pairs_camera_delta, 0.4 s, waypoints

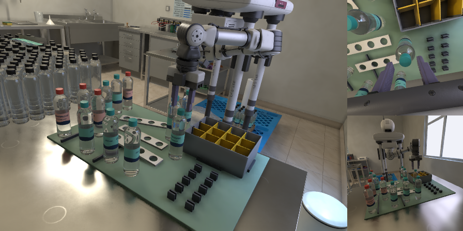R 27 -36 757, -10 90 43, 83 32 -46, 47. Base. Camera 513, 11 -90 -43

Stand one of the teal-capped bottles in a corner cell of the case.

position x=-3 y=+21 z=+10 rotation rx=-0.1 ry=+0.0 rz=+0.0 grip=-40
